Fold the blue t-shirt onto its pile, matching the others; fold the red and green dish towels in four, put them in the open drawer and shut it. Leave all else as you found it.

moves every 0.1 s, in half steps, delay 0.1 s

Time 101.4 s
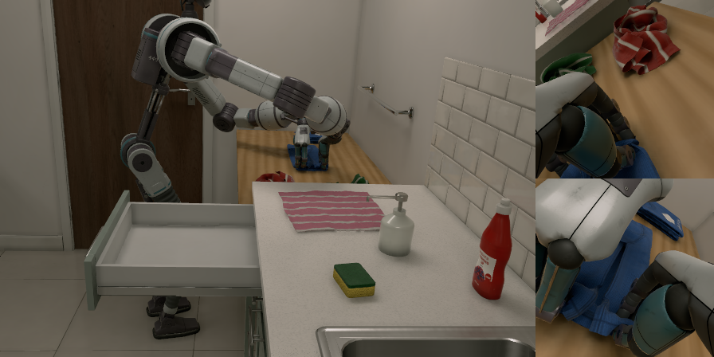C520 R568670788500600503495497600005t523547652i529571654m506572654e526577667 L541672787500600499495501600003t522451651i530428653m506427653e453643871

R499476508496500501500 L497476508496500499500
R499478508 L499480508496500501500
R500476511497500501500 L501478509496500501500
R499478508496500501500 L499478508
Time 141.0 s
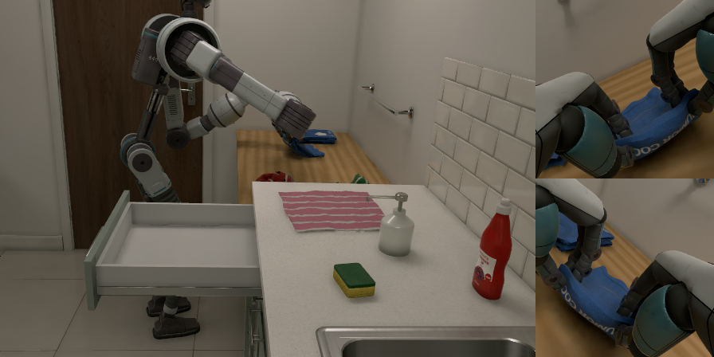C520 R534655829506598519582484555007t523548651i529573654m506576653e529600689 L525657855517598490402516484005t522452652i529428654m506427653e393666861

hold
R502494501 L501494503
R508480503501500498500 L507478505501500496500i500508497
R511468506503500497500 L512466509
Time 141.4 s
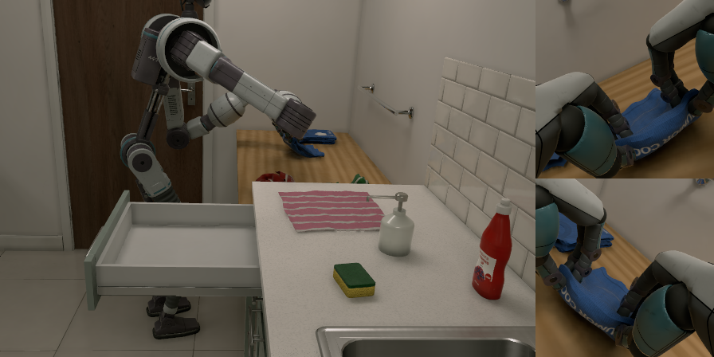C520 R534654829506598519582484555007t523548651i529573654m506576653e529600689 L525656856518598490403516484004t522452652i529427654m505427653e393666861

R512464507504502495500 L512466509501502496500
R512464507504502495500 L512466509501502496500
R511466506503500497500 L511464510502500494500
R511466506503500497500e508482501 L511464510502500494500e522496504
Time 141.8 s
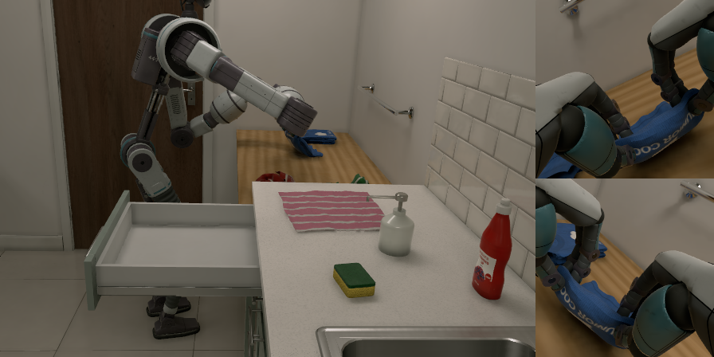C520 R537646831509597521582480554007t523548651i529573654m506576653e530598690 L528648857521597491403520485004t522452652i530427654m505427654e397665864

R512464507503500497500e509480503 L512466509501502496500
R510462508504500495500e507484505 L511464510502502494500
R507458511504502495500e506490506 L507460515504500495500
R506454513506502496500e507490509 L507456517505500493500
